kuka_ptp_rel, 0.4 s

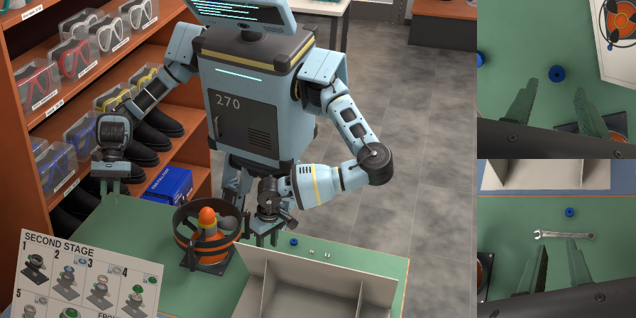R joints 51 31 -35 102 -137 81 13, 562 -188 201, 53 27 -81, 44 -90 -1, 24. L joints 76 54 -94 114 68 -74 -45, 370 253 66, 1 -1 -100, 95 -31 1, 46. Torso joints 511. Base. Camera 1529 845 1259, -71 -43 -56, -51 86 -1

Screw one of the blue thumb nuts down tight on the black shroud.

R: PTP_REL {A1 -0.03, A2 0.05, A3 0.02, A4 -0.01, A5 0.03, A6 -0.04, A7 -0.04}
L: PTP_REL {A1 -0.92, A2 -0.52, A3 -0.23, A4 -1.62, A5 -0.15, A6 0.91, A7 -0.87}
